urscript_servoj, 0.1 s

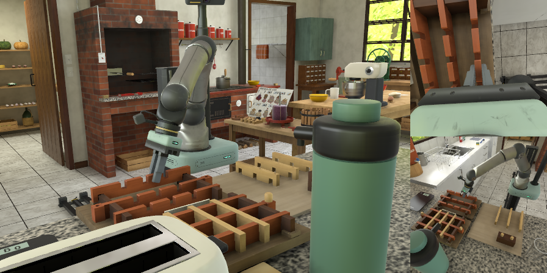R joints 21 41 -28 80 3 49 48, 514 -448 69, 0 -35 -94, -100 0 0, 13. Torso joints 514. Base. Camera 1372 -896 395, -79 57 -22, 59 81 -3
servoj([0.3624, 0.7231, -0.4824, 1.3944, 0.0604, 0.8487, 0.8400])
rq_move(224)
set_torso([0.514])
set_base([0.000, 0.000, 0.0000])

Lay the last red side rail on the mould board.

servoj([0.3621, 0.7275, -0.4819, 1.3990, 0.0612, 0.8393, 0.8416])
rq_move(254)
